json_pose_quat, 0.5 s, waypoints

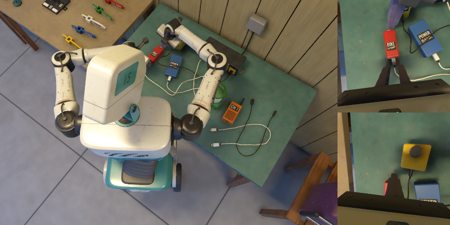R 614 -96 806, 19 25 -95, -58 -75 -31, 0. L 503 -7 812, 28 -20 -94, -59 -81 0, 25. Base. Camera -240 -193 2095, 33 4 -94, 4 -100 -3
{"right": {"position": [0.614, -0.096, 0.806], "rotation": [0.148, -0.935, 0.317, -0.050], "gripper": 0.000}, "left": {"position": [0.503, -0.007, 0.812], "rotation": [0.053, 0.936, -0.306, 0.165], "gripper": 0.025}, "base": [0.000, 0.000, 0.000]}

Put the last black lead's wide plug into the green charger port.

{"right": {"position": [0.615, -0.109, 0.839]}, "left": {"position": [0.499, -0.005, 0.846]}}
